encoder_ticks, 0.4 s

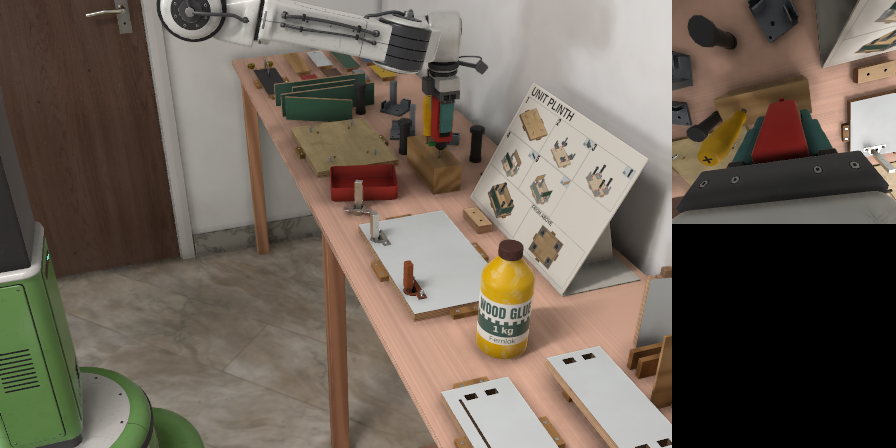R joints 13 75 -99 81 76 -80 -107, 893 222 142, 1 -1 -100, -5 -100 1, 46. Torso joints 553. Camera 204 -1327 864, 23 83 -51, 96 -28 -3
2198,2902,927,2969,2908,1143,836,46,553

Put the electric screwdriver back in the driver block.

2197,2901,927,2968,2908,1143,835,72,553
